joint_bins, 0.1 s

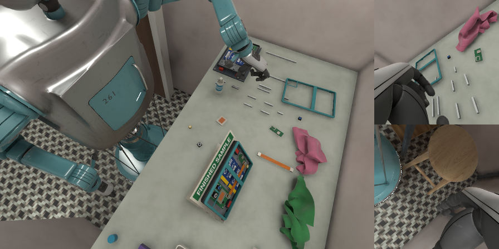R joints -42 14 0 128 0 -80 0, 92 -304 713, -58 -24 -78, 79 5 -61, 96, tips 15 -12 123, 21 106 124, 4 106 125. L joints 74 71 -78 123 43 -76 78, 476 337 971, 1 0 -100, -94 -34 -1, 25, tips 16 -19 106, 16 -74 107, 6 -44 74. Torso joints 329. Base. Camera 495 -196 1544, -23 38 -90, 88 48 -2

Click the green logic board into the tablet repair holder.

128 128 128 128 128 128 128 255 128 128 128 128 128 128 128 128 128 127 129 130 122 129 124 134 66 128 128 128 128 128 128 128 128 128 128 128 128 128
